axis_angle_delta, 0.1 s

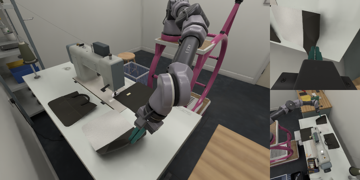R 992 226 859, 32 -32 -89, 8 95 -31, 2. Camera 1191 431 1287, -58 -56 -59, -69 72 -1

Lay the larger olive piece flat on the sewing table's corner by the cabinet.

position: 0.1 1.9 -2.8; rotation: 0.74 -0.64 0.21 4.8; gripper: 0.0
